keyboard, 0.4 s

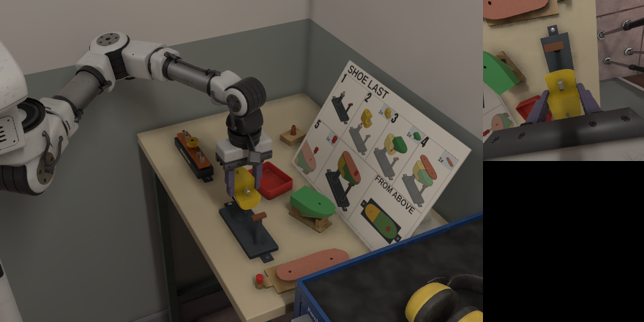R -1 817 1023, -2 100 -1, -90 -2 -45, 51. Base. Camera 930, 0 59 81, 100 1 0

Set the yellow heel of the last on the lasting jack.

> f5 z17
